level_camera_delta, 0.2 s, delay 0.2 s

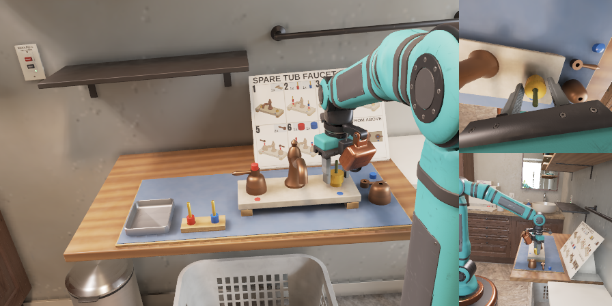R 234 526 900, 0 100 0, 93 0 38, 48. Camera 1364, -4 44 90, 100 9 0

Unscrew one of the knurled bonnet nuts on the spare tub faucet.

R500500501500487500460
